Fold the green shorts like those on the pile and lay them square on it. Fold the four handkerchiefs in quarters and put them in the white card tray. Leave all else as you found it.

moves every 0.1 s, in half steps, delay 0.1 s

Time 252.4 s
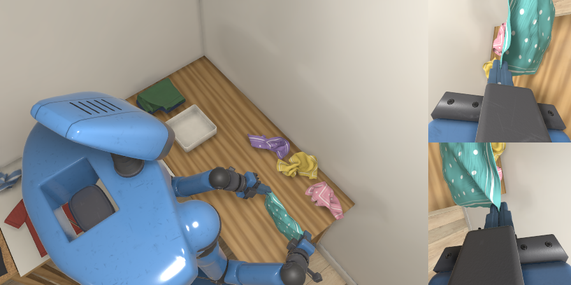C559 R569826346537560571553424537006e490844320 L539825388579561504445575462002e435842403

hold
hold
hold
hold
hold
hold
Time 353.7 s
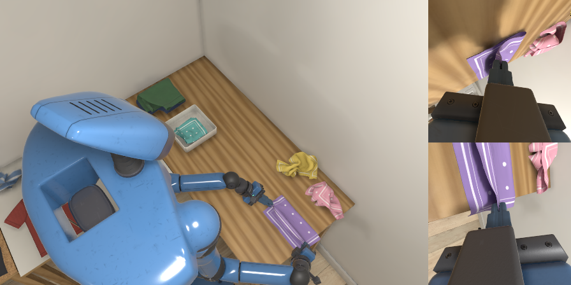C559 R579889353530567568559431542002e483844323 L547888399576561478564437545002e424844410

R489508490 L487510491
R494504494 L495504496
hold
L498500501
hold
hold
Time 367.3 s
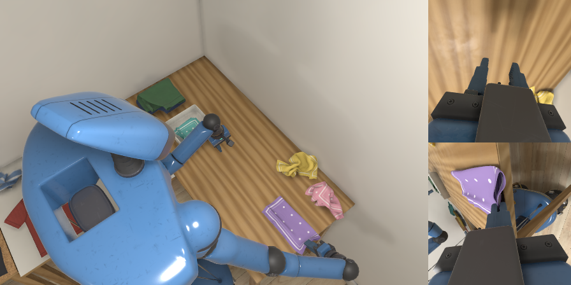C559 R582893357455566561539575447003e534825322 L496875469520598506582480553040e425843418

R486470516486500490500
R486472516486500490500
R488472515486498490500
R489472516485498488500
R487478517483500485500
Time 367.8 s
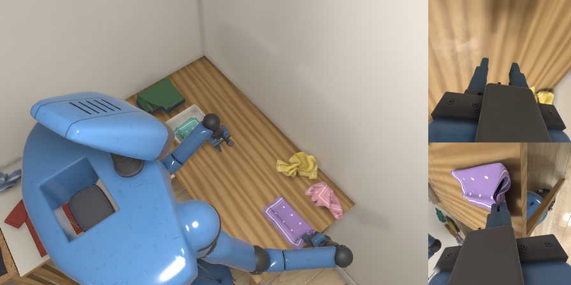C559 R579885362463578550547562438003e520834327 L496875469520598506582480553040e425843418

R486482519484502482500
R484480520484502479500
R484480520484500479500
R484480520484500479500
R485482521483502480500
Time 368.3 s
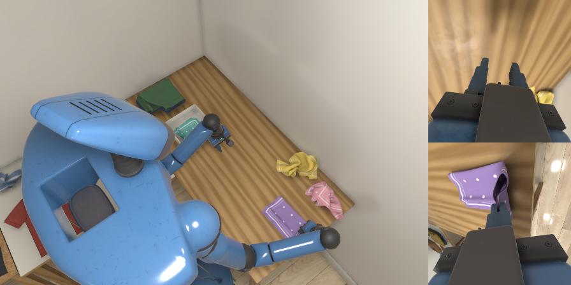C559 R575880366478590538556543429003e510838329 L496875469520598506582480553040e425843418

R485486521481502481500
R485490521481502481500
R483494522481502481500
R482494523481502481500
R483494522481502481500
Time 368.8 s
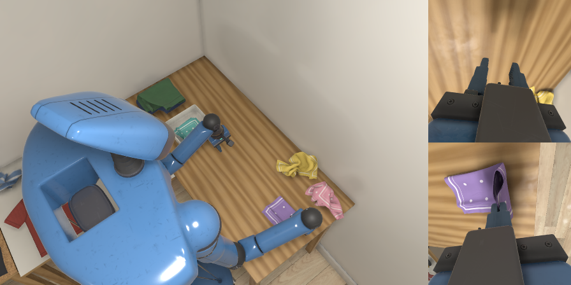C559 R571876372496598521560519423003e501841332 L496875469520598506582480553040e425843418

R483494522479504482500
R482496523479504482500
R482498523480502484500
R482504523479502485500
R482508523477502486500
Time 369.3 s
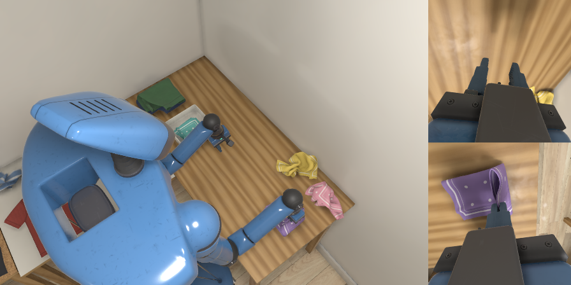C559 R566875379514599502559493420003e495842335 L496875469520598506582480553040e425843418

R482510523478502488500
R482510523478504488500
R482512523479502490500
R482514523480502491500
R483518522480502491500
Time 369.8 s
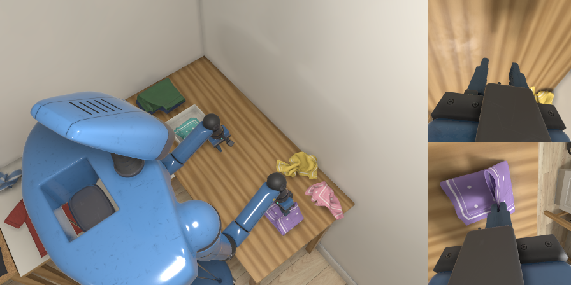C559 R560878386526594478555467423003e493841341 L496875469520598506582480553040e425843418

R483518522480500491500
R483518522480500491500
R482518521480502491500
R484520520483502492500
R486522519483500492500
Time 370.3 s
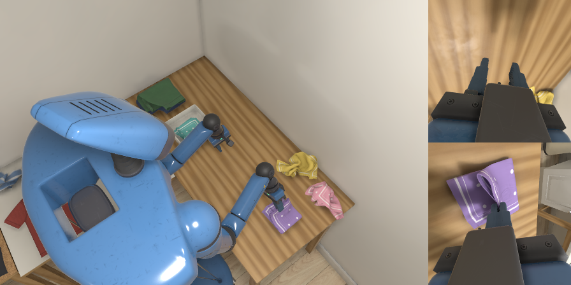C559 R556883392533586462550449430003e494840347 L496875469520598506582480553040e425843418

R486524519483500492500
R486522519486500492500
R489518516489500493500
R492514510491500496500
R496506505
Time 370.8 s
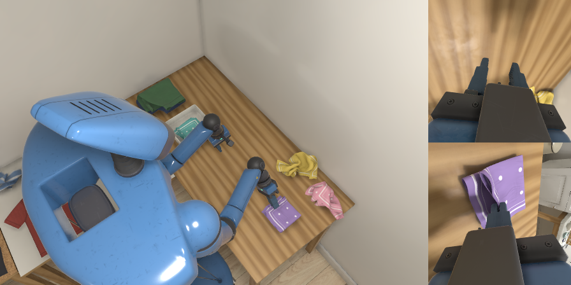C559 R552889397539577449546436438003e494837355 L496875469520598506582480553040e425843418

hold
hold
hold
R495500503499500498500
R491502508
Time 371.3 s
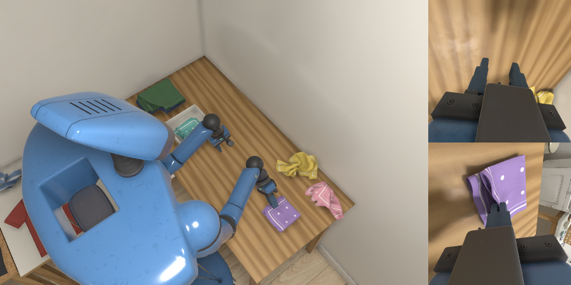C559 R552890398539576448546435440003e494837356 L496875469520598506582480553040e425843418

R489504509497500499500
R488504508497500499500
R493500504
hold
hold
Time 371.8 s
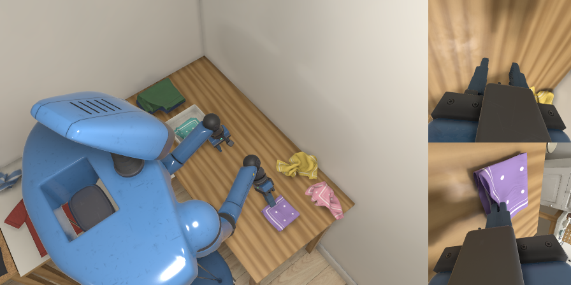C559 R549891399540574447545433441003e494836358 L496875469520598506582480553040e425843418

R500500500
R500500500500500500531
hold
hold
hold
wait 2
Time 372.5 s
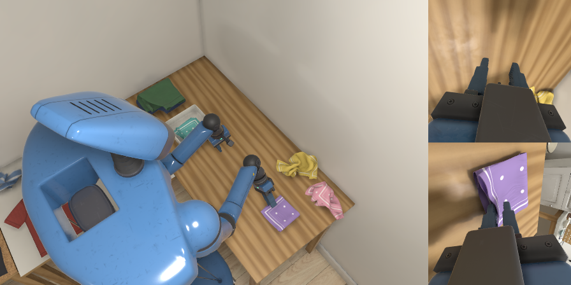C559 R549891399540574447545433441022e494836358 L496875469520598506582480553040e425843418

hold
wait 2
R498500504
R494498509
R482494523
R472490534
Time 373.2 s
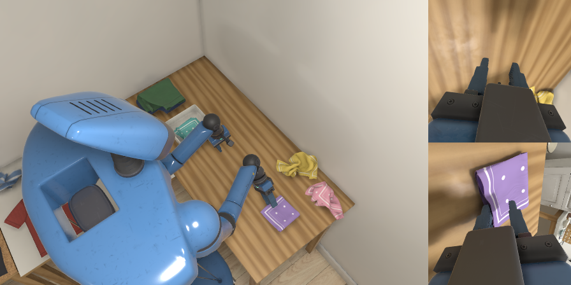C559 R549891400540574447545433441034e494836359 L496875469520598506582480553040e425843418

R475480532
R485470521
R499472506508500502500
R511476491517500504500
R521474482523498507500
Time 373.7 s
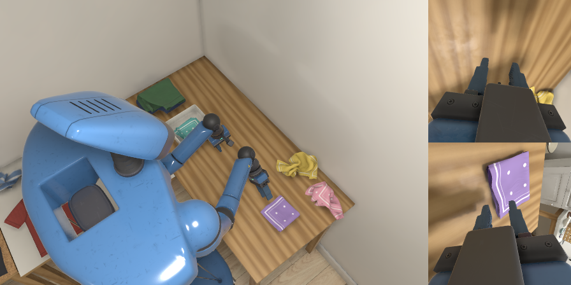C559 R544885407540576449545435439034e493834362 L496875469520598506582480553040e425843418

R525466479531498508500
R527462478534498509500
R530462476531498508500
R533468462528498506500
R536478444521498503500
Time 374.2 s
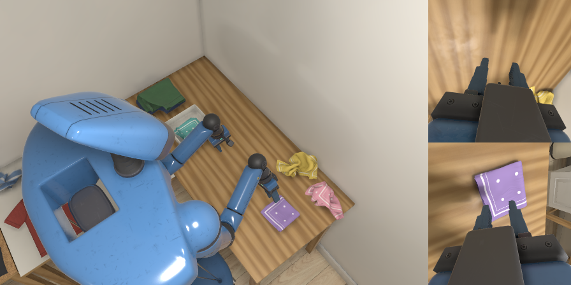C559 R551876401534590473551458424034e493840349 L496875469520598506582480553040e425843418

R538482433518498503500
R539484428517498501500
R538484426516498499500
R538484426515498502500
R539484428515498502500
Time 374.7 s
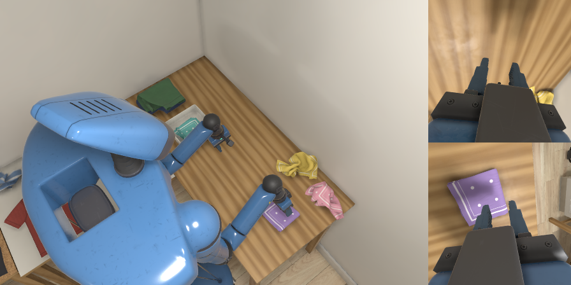C559 R562870383532594492553475419034e490843335 L496875469520598506582480553040e425843418

R539484428514498500500
R539482428514498500500
R539482428515498502500
R539482428515498502500
R539482428516498499500
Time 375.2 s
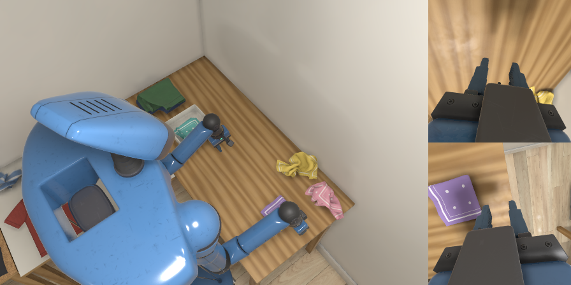C559 R573866363530595508556489418034e489844328 L496875469520598506582480553040e425843418

R539484428516498499500
R538484429514498500500
R530486443511498502500
R522490460508498502500
R510494479504500500500
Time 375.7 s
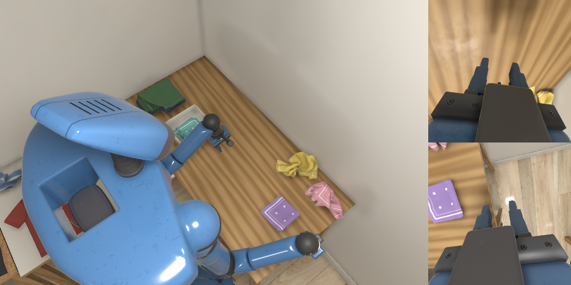C559 R583861344529593522558502418034e495843324 L496875469520598506582480553040e425843418

R501498494
hold
hold
hold
hold
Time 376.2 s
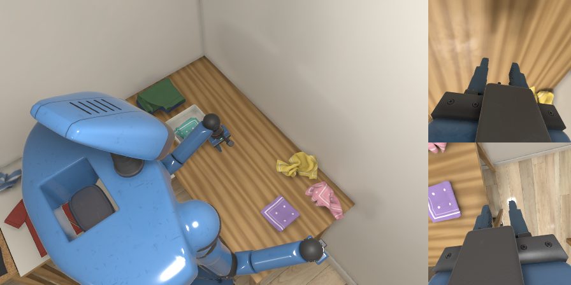C559 R584861341529593524558503418034e496843324 L496875469520598506582480553040e425843418

L516498485498500501500
L532496468497498502500
L550494452496498505500
L565492438494498506500
L570490432493498504500
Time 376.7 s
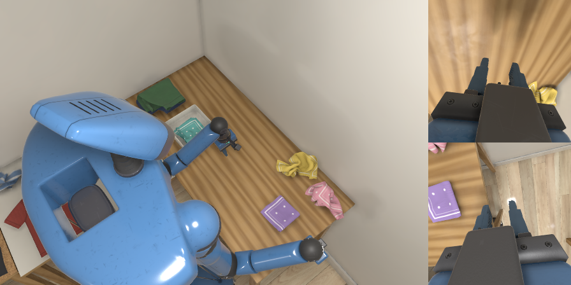C559 R584861341529593524558503418034e496843324 L505874460518598503582483555040e429843419

L570490432493498504500
L570492432492498505500
L570492432492498505500
L570490432493498504500
L570490432493498504500
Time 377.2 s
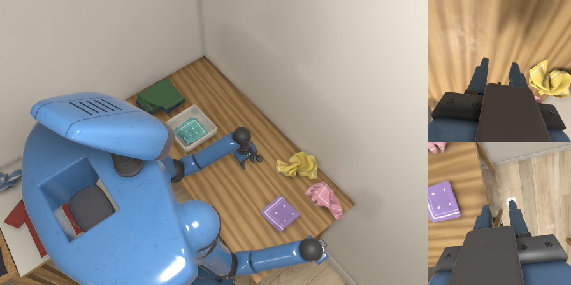C559 R584861341529593524558503418034e496843324 L525872441512599497581492558040e443839420

L570490432493498504500
L570490432493498504500
L570490432493498504500
L570490434493498504500
L570490434492498505500
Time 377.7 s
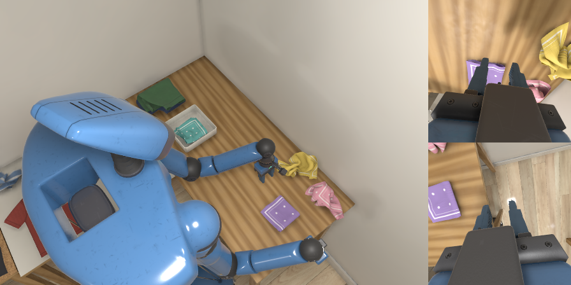C559 R584861341529593524558503418034e496843324 L544869422507599492580499559040e461831417

L570490432492498505500
L570490432494498506500
L567490434495498503500
L556492446495498503500
L539494464497498502500
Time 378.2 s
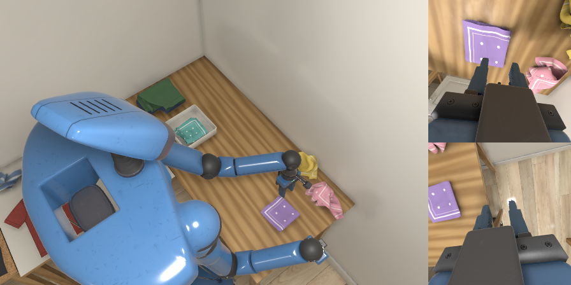C559 R584861341529593524558503418034e496843324 L563867403501599486579508561040e481815411

L520496483
hold
hold
hold
L500500500
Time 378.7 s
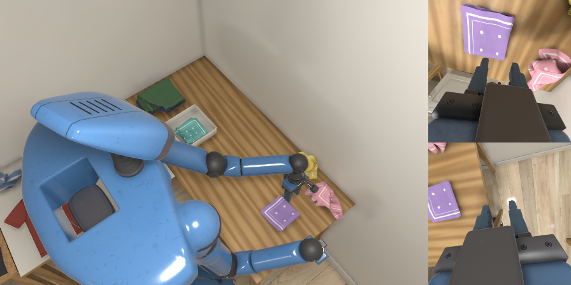C559 R584861341529593524558503418034e496843324 L567867400501599485578509561040e487808409

R500508500e500508500 L500508500e501508502
R500522500e500524500 L500522500e501522502
R500538500e500536500 L500538500e501536502
R500548500e497542499 L500548500e501540502
R500550500e496542500 L500550500e501540502
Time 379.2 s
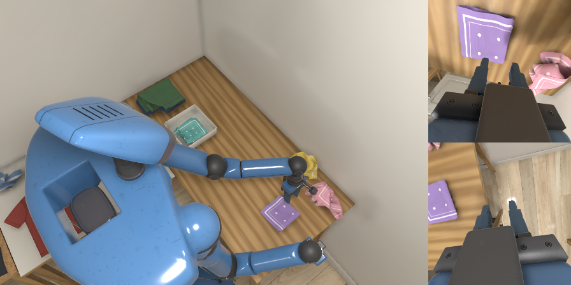C559 R584867341529593524558503418034e496847324 L567873400501599485578509561040e487813409

R500542500e498540501 L500542500e501540502
R500538500e500540500 L500538500e501540502
R500536500e500540500 L500538500e500540500
R500538500e500540500 L498538501e500540500
R500536500e500538500 L500536500e500540500
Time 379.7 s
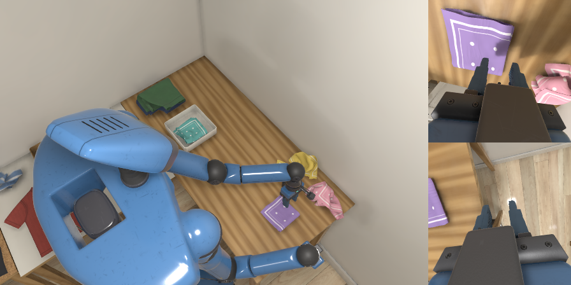C559 R584879341529593524558503418034e495859324 L567885400501599485578509561040e487824409

R499534498e503538501 L500534500e500540500
R499522498e506536501 L499522498e500538500
R500508500 L499508498
hold
hold
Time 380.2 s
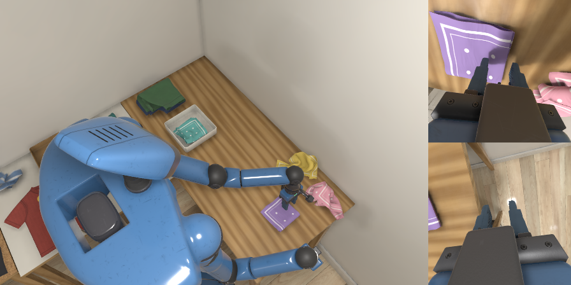C559 R585885341529593524558503418034e496868324 L568891400501599485578509561040e487833409

hold
hold
L500510500
L499518498
L500520496
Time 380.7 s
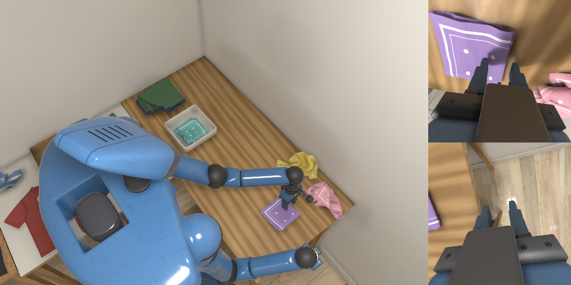C559 R584886341529593524558503418034e496868324 L567893400501599485578509561040e487833409

L500520496
L501516497
L501510497
hold
hold
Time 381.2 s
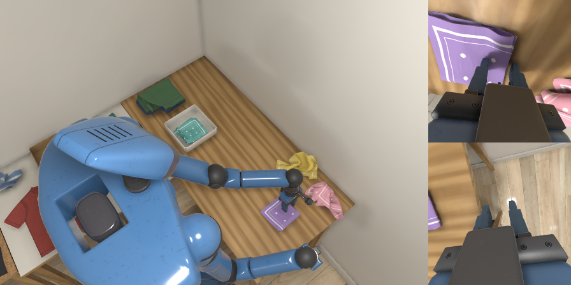C559 R584885341529593524558503418034e496868324 L567897399501599485578508562040e487832409

L502504499498500501500
hold
hold
L501506497497500499481
L498506497
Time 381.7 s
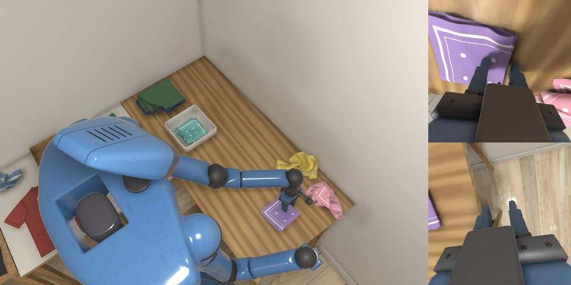C559 R584885341529593524558503418034e496868324 L567896399501599485578509562039e487832409

L493506493
L488504489
L489504490500502500497
hold
hold
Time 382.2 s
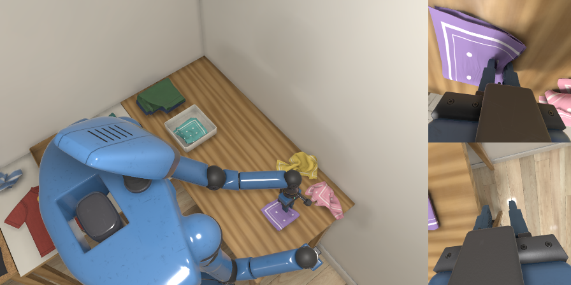C559 R584886341529593524558503418034e496868324 L566897397501599484579509561019e485835408

L497504499
hold
hold
L497504499501500502491
L497504499500500500491
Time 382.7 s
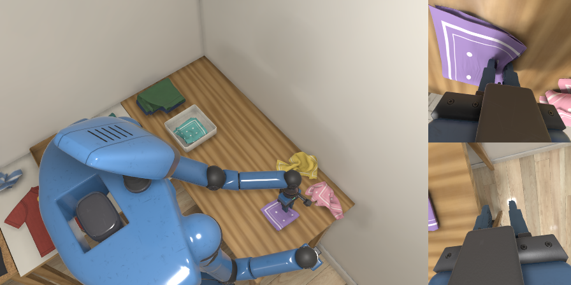C559 R584886341529593524558503418034e496868324 L566897397501599484579509561019e485835408

L497504499498500501491
L496506500498500501494
L497506499500500500494
L497506499500500500495
hold
